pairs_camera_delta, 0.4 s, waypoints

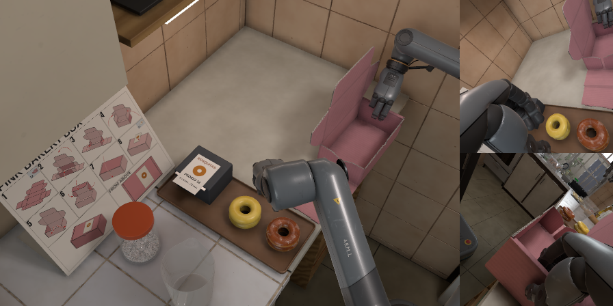R 462 -121 1447, -11 65 75, -49 62 -61, 3, tips 18 38 122, 25 59 124, 6 57 123, -14 43 56. L 93 92 983, 1 63 78, 17 76 -62, 25, tips 16 -26 124, 25 -67 125, 6 -67 125, -13 -40 67. Base. Camera 1995, 1 -63 -78

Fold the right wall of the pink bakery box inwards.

R: position x=+2 y=+1 z=-1 rotation rx=-0.1 ry=-3.0 rz=-3.8 grip=-3 thumb thumb_x=+2 thumb_y=+23 thumb_z=-11 index index_x=-1 index_y=-16 index_z=-7 middle middle_x=+0 middle_y=-9 middle_z=-4 ring ring_x=+0 ring_y=+0 ring_z=+0 | L: position x=+0 y=+0 z=+0 grip=-1 thumb thumb_x=+0 thumb_y=+0 thumb_z=+0 index index_x=+1 index_y=+0 index_z=+0 middle middle_x=+0 middle_y=+0 middle_z=+0 ring ring_x=+0 ring_y=+0 ring_z=+0 | base forward=+0 left=+0 turn_left=+0.0
